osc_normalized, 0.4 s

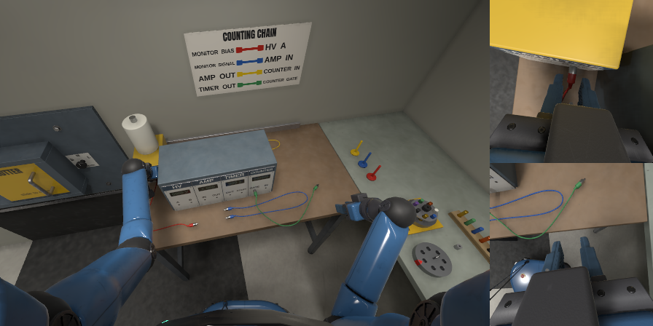R 440 -354 189, 49 14 -86, 26 -97 -1, 28. L 642 395 78, 44 9 -90, 19 -98 0, 27. Base. Head 0 52. Camera 98 -14 876, 62 1 -79, 0 -100 -1

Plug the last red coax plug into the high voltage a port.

[0.000, 0.000, 0.000, 0.000, 0.000, 0.000, 0.40, -0.203, 0.183, 0.016, -0.031, -0.019, -0.247, 0.35, -0.002, -0.001, 0.001, 0.000, 0.000]
